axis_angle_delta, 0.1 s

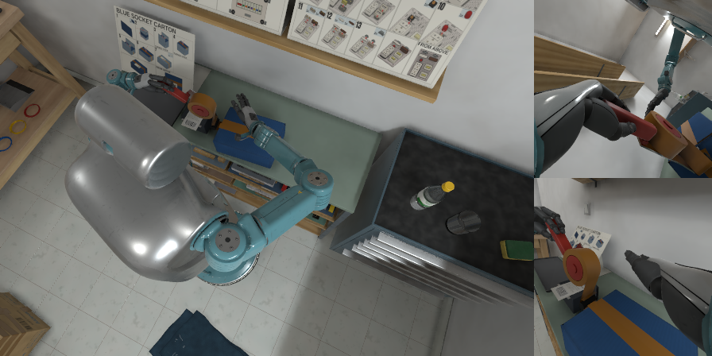R 397 144 1057, -24 55 -80, 72 65 24, 30, tips 55 104 75, 26 143 97, 4 154 102. L 296 408 1114, 54 -71 -45, -18 42 -89, 16, tips 16 -29 124, 20 -61 126, 2 -61 125. Base. Camera 45 -369 2072, 24 24 -94, 69 -73 -1

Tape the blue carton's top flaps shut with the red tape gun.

right position: -0.6 3.2 2.5; rotation: 0.33 0.77 -0.55 9.1; gripper: 2.9; thumb: 0.0 0.0 0.0; index: 0.0 0.0 0.0; middle: 0.0 0.0 0.0
left position: -0.1 0.0 0.1; rotation: -0.86 -0.52 0.01 0.7; gripper: 0.1; thumb: 0.4 -2.7 -0.9; index: -0.1 2.1 -0.9; middle: 0.1 1.2 -0.6
base: 0.0 0.0 0.0
